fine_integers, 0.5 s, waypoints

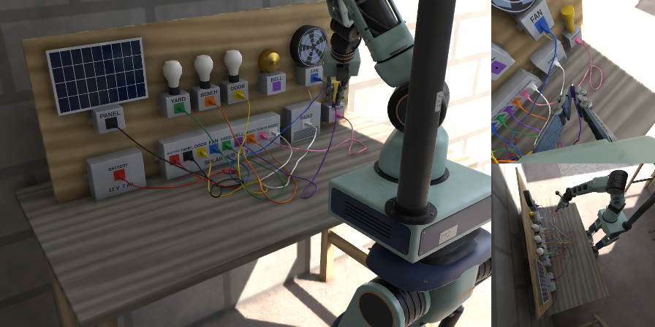R 495 -223 205, 42 -28 -86, -57 -82 -1, 11. Base. Camera -566 803 684, 75 -50 -43, -56 -83 -3
49538,-22281,20540,27617,-8641,7545,1076,0,0,0

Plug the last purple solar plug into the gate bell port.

58602,-16090,28852,30002,-2080,8042,0,11,1,-2
